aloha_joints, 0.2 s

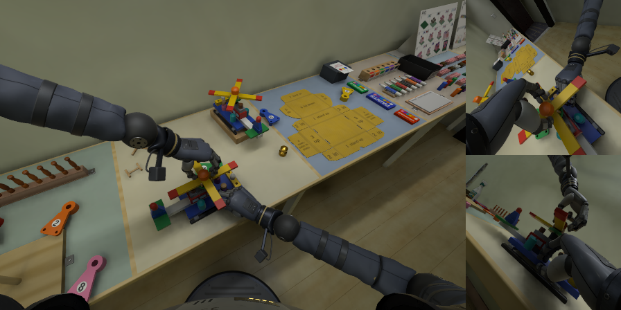R joints 11 36 -61 106 19 7 7, 392 41 32, 39 66 -64, 32 55 77, 6, tips 16 39 123, 23 60 125, 6 62 125, -10 41 62, -21 40 56. L joints 123 36 -144 123 95 -12 3, 425 86 159, 1 -1 -100, -34 94 -1, 38, tips 15 -20 124, 24 -73 125, 6 -74 125, -10 -40 66, -22 -39 60. Torso joints 677. Base. Head 0 52. Camera 124 -1 622, 62 0 -78, 0 -100 0
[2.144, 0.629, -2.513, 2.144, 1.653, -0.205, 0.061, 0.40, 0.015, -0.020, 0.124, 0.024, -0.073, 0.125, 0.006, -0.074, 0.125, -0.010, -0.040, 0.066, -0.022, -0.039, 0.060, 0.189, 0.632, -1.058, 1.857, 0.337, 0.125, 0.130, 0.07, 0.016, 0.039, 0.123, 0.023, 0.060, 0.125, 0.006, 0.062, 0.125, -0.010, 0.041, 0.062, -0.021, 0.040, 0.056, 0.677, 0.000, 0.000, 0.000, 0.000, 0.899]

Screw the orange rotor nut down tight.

[2.109, 0.677, -2.457, 2.190, 1.223, -0.297, 0.573, 0.39, 0.016, -0.021, 0.124, 0.024, -0.072, 0.125, 0.006, -0.074, 0.125, -0.010, -0.040, 0.066, -0.021, -0.039, 0.060, 0.196, 0.625, -1.065, 1.843, 0.338, 0.110, 0.132, 0.00, 0.016, 0.041, 0.122, 0.024, 0.058, 0.124, 0.006, 0.056, 0.124, -0.010, 0.041, 0.062, -0.021, 0.040, 0.056, 0.676, 0.000, 0.000, 0.000, -0.002, 0.896]
